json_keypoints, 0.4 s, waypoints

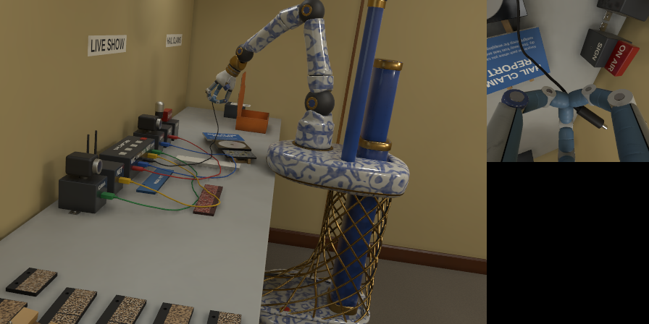R 496 -202 187, 47 -14 -87, 83 -27 49, 0, tips 0 -5 133, 7 4 134, -7 1 133. Base. Camera 202 1837 508, 6 -96 -27, -99 -10 12
{"arm": {"points": [440.3, -185.2, 291.3, 488.0, -199.6, 181.7, 504.7, -204.9, 191.5], "thumb": [0.0, -5.2, 133.0], "index": [6.5, 3.8, 133.7], "middle": [-7.2, 1.4, 132.8]}, "base": [0.0, 0.0, 0.000]}

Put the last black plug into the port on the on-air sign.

{"arm": {"points": [479.5, -205.0, 222.9, 514.9, -205.1, 104.9, 563.0, -207.2, 132.3], "thumb": [0.0, 20.4, 105.1], "index": [-25.4, -14.5, 87.7], "middle": [25.7, -14.9, 88.9]}, "base": [0.0, -0.2, 0.000]}
